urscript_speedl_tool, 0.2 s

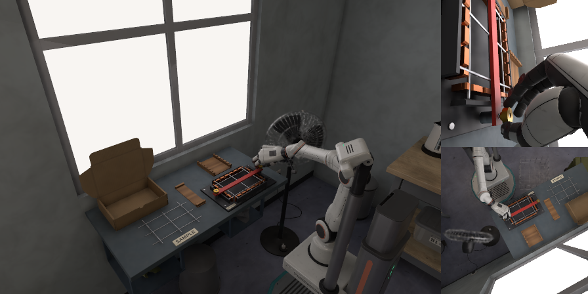R 242 1024 1509, -20 77 60, -98 -19 -9, 19, tips 20 45 177, 34 88 179, 9 83 176, -14 61 80, -31 59 73. Base. Camera 1101, 0 51 86, 100 0 0

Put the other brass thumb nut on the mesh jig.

speedl(in_tool([0.000, 0.000, 0.000, 0.00, 0.00, 0.00]), a=5)
rq_move(212)
set_thumb([-0.010, -0.051, 0.008])
set_index([0.005, 0.049, 0.012])
set_middle([0.000, 0.010, 0.001])
set_ring([0.000, 0.000, 0.000])
set_little([0.000, 0.000, 0.000])
set_base([0.000, 0.000, 0.00])
